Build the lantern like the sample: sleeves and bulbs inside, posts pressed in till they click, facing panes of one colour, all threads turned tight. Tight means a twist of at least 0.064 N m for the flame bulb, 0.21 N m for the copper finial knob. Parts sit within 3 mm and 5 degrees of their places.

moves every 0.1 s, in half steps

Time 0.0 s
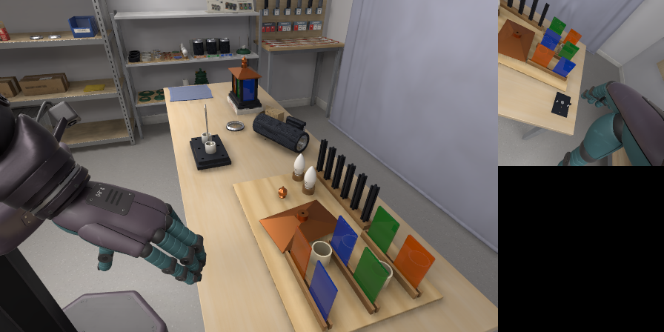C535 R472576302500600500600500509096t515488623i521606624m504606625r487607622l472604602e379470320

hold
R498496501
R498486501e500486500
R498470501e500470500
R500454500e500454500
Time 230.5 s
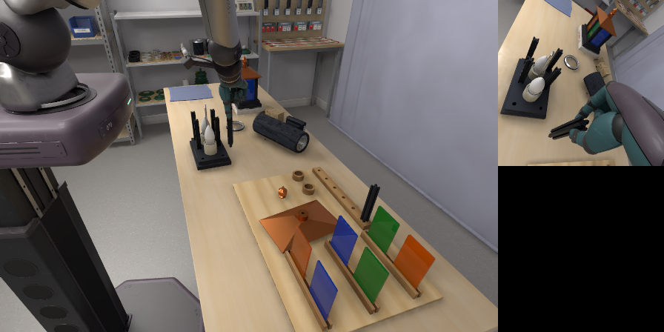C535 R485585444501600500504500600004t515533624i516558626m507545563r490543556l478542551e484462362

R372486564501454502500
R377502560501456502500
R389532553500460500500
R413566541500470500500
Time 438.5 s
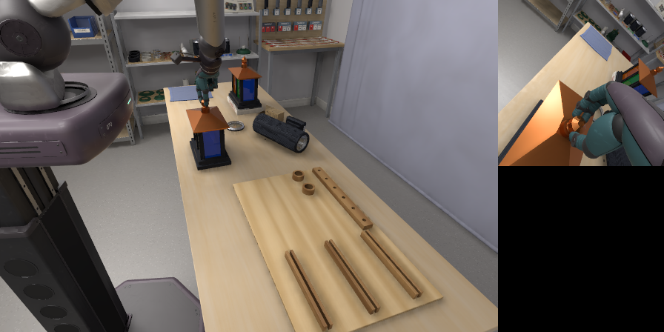C535 R463589477500600500467500594019t514528624i524563625m506563625r490540561l479540555e483471394

Rr500500497l500500498
R497498497t506534486l500500498
Rm498482491r500501497l500501498
R497498497500508500500
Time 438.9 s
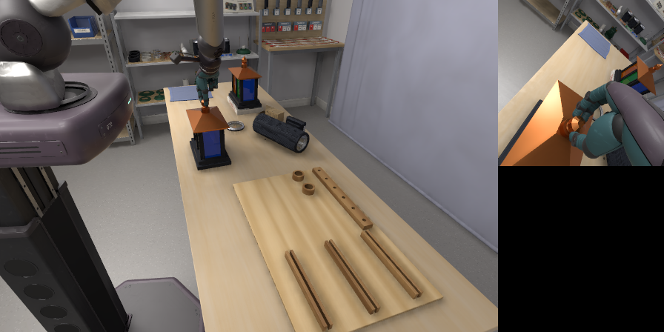C535 R463589477500600500468500595019t514528624i523563625m506563625r490540558l479540552e483471394

R497498497499520498500
R497498499499536498500t505527490i498486495m500486494r500501499l500501499
R497498499499552498500t505524492i499488496m501488495
R497498499500564500500t505527490i498486495m501486494r499501499l500501499
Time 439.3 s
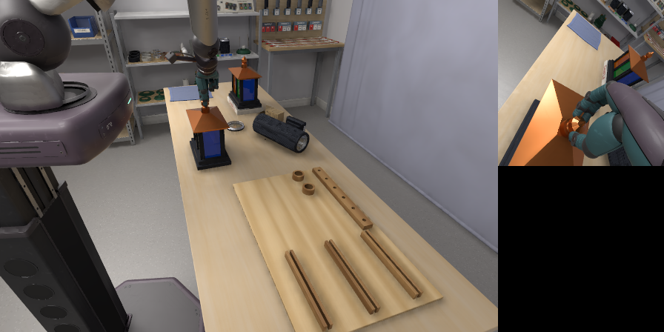C535 R463589477500600500484500599020t515528624i523563625m506563625r490542557l478541551e478467397

R496498499500570500500t505531488i498484494m500484493r499501499
R495498498500570500500t505534485i497483493m499482491e420464555
R495498498499570498500r500501500
R497496497501558497500t506534485
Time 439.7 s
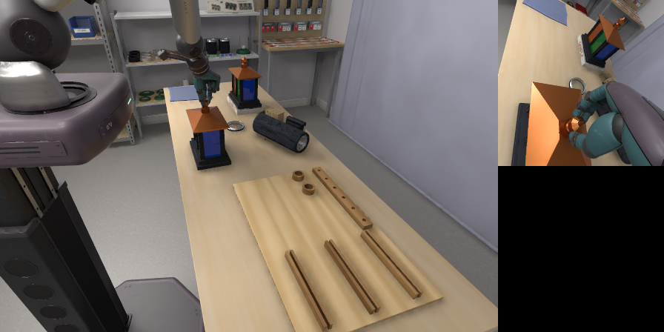C535 R463589477500600500525501597019t514528624i523563625m507563625r490542556l478542550e466461406

R497496497501538497500
hold
hold
hold
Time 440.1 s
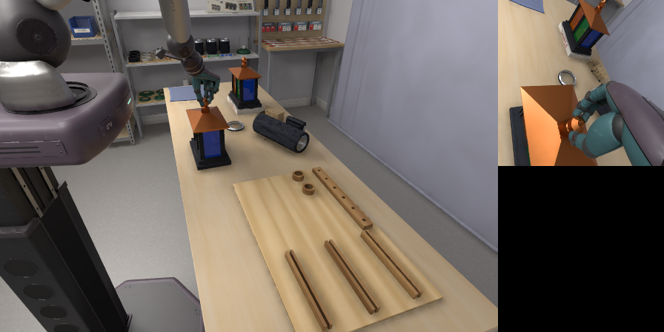C535 R463589477501600500540500592019t515529624i523563625m507563625r490543556l478542550e460459409

hold
R497496499500512500500
R497498499501528502500
R497498499501546502500
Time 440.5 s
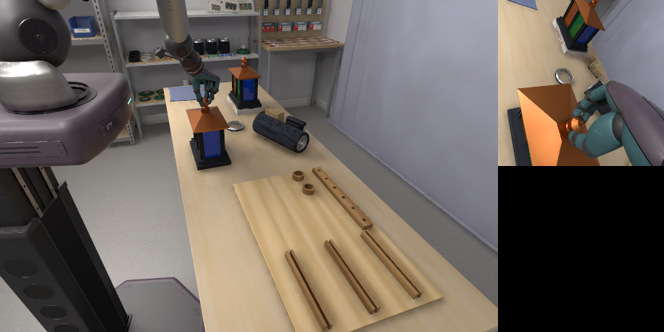C535 R463589477500600500546500589019t515529624i523563625m507563625r490543556l478542550e458459411

R496496499501560502500e433494540
R496496499500568500500
R496496499500570500500
R497496499500570500500
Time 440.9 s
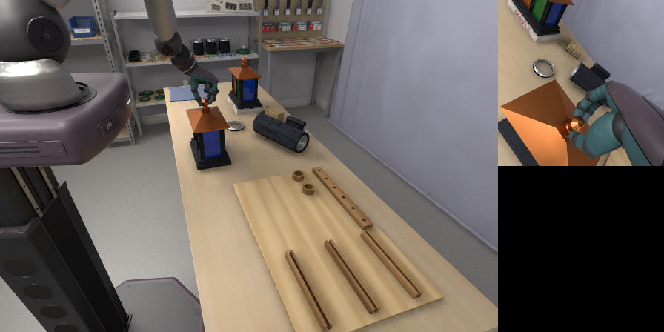C535 R463589477499600500578500563019t515529624i523563625m507563625r490543556l478542550e447458417

R497496499500568500500
R497498499498548501500
hold
R496496499500510500500
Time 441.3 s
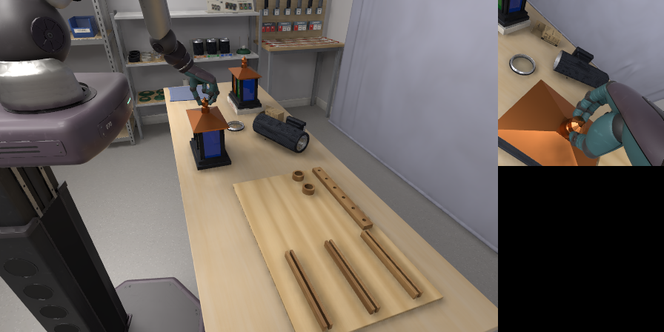C535 R463589477499600500591501541019t514529624i523563625m507563625r490543556l478542550e443460420

hold
hold
hold
R497496499499514498500
R497496499499528498500
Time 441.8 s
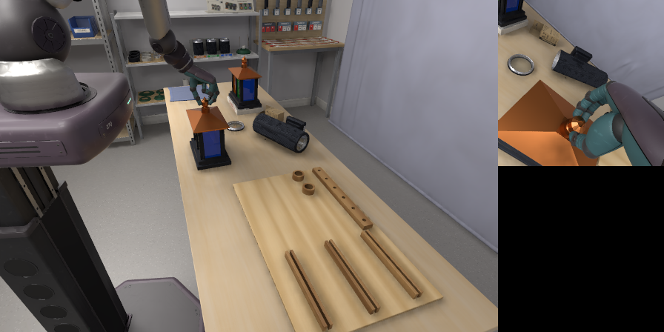C535 R463589477500600500592500539019t514529624i523563625m507563625r490543556l478542550e443460421

R497496499499546498500
R499496498500558500500
R497496499500564500500
R497496499500568500500
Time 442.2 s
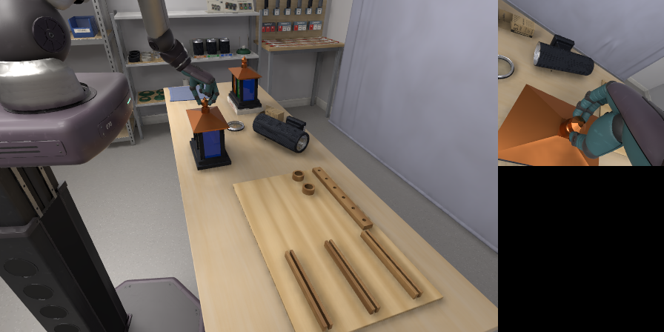C535 R463589477500600500599500510019t514529624i523563625m507563625r490543556l478542550e442463424

R497496499500568500500
R497496499500566500500t509533486
R497496497500548500500
hold
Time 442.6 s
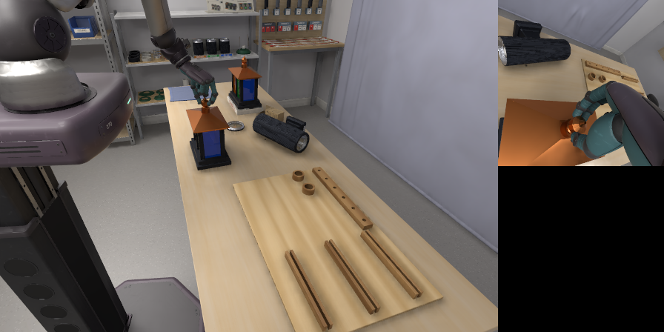C535 R463589477500600500597500474019t511529624i523562625m507564625r490543556l478542550e443468428

Rt512533486m498479490
hold
hold
Rt506518495i499492498m499489496
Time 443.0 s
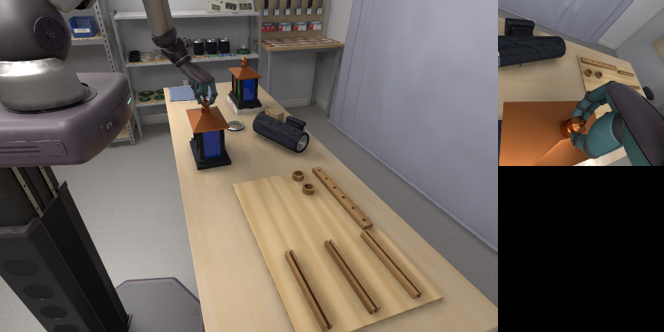C535 R463589477500600500596500471019t512529624i524562625m507564625r490543556l478542550e443468428

Rt499500500i500499500m501500500
Rt500498500i500502500m500502500
Rt500496500i499504500m500504500
R499498496t501492500i499509500m499508500r500499502l500499501
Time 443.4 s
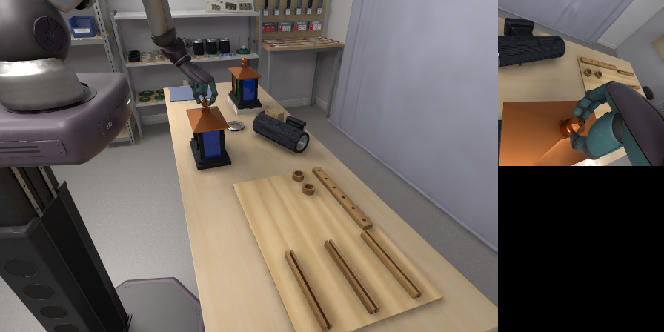C535 R463589477500600500595500470025t511526624i524566625m507567626r490543556l478542550e443468428

Rt502493500i499510500m499507499r500498504l501498505
Rt503496500i500506500m499504499r500499503l500499504
Ri500501500r500499506l501498504
R499492498m500499500l501499504
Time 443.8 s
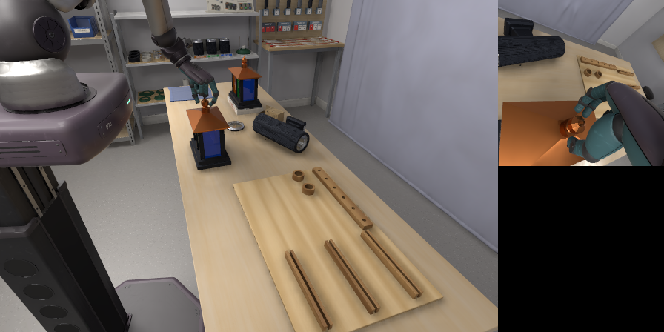C535 R463589477500600500595500470038t514520624i523574625m506574625r490541562l478539556e443468428

R499476498r500499505l501499504
R499452498r500500502
R499428498r500500502e491458469
R499408498l500500501
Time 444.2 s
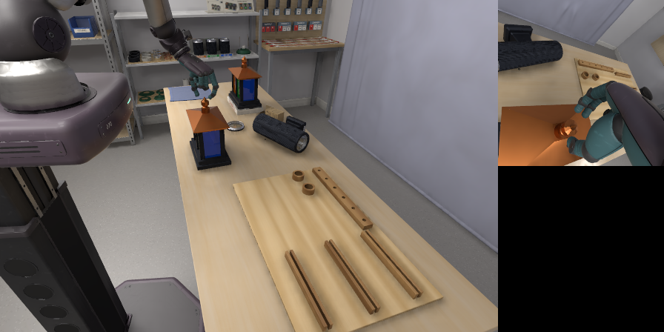C535 R463581477500600500595500470038t514520624i523573625m506573625r490540566l479539559e443464425

R499394496
R497392499
R499398496
R499414498
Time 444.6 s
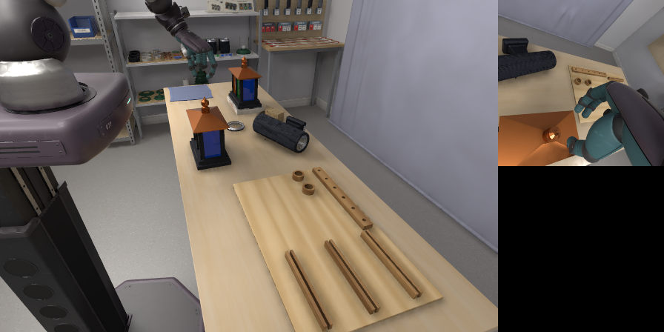C535 R463565477500600500595500470038t514520624i523573625m506573625r490540566l478539560e441455416

R499436498t501501500
R497458499
hold
hold
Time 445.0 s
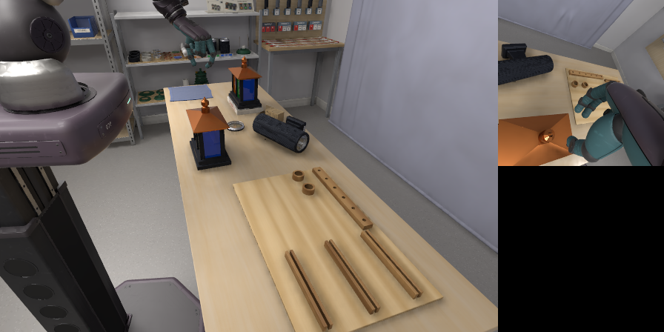C535 R463557477500600500595500470037t515521624i523573625m506573625r490540566l478539560e441451412

hold
hold
hold
hold
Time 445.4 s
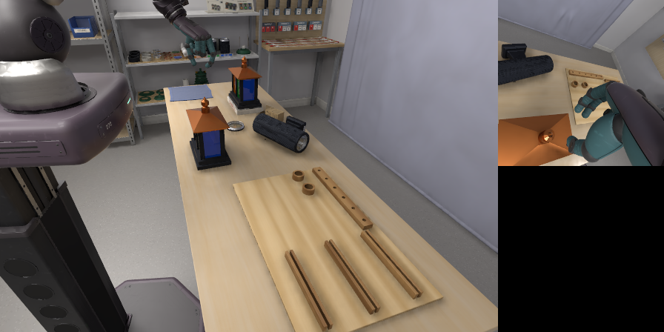C535 R463557477500600500595500470037t515521624i523573625m506573625r490540566l478539560e441451412

hold
hold
hold
hold
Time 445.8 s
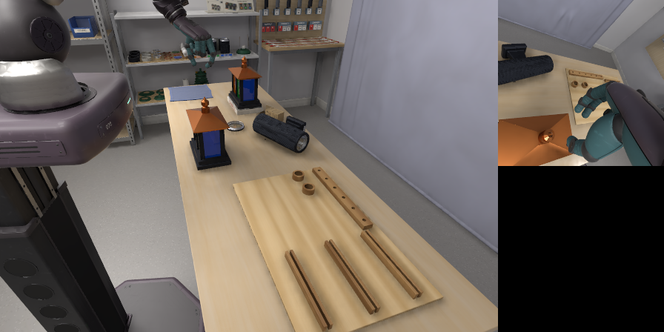C535 R463557477500600500595500470037t515521624i523573625m506573625r490540566l478539560e441451412

done
